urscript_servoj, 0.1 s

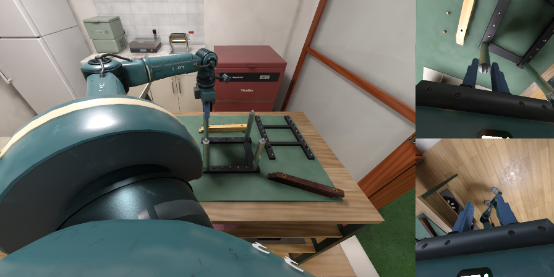R joints 141 74 -126 107 -74 99 -103, 388 -391 322, 0 1 -100, -73 -68 0, 46. L joints 40 87 -42 89 -92 88 -20, 378 555 178, 0 0 -100, -35 -94 0, 25. Torso joints 473. Base. Head 57 43. Camera 74 70 567, 40 62 -68, 84 -54 0
servoj([2.4579, 1.2944, -2.2077, 1.8663, -1.2871, 1.7239, -1.8041]) # right
rq_move(149) # right
servoj([0.6965, 1.5231, -0.7281, 1.5483, -1.6043, 1.5439, -0.3482]) # left
rq_move(197) # left
set_torso([0.473])
set_base([0.000, 0.000, 0.0000])
set_head([0.9992, 0.7495])

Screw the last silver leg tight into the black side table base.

servoj([0.6943, 1.5228, -0.7256, 1.5487, -1.6056, 1.5445, -0.5482]) # left
rq_move(255) # left
set_base([0.000, 0.000, 0.0001])
set_head([0.9974, 0.7494])
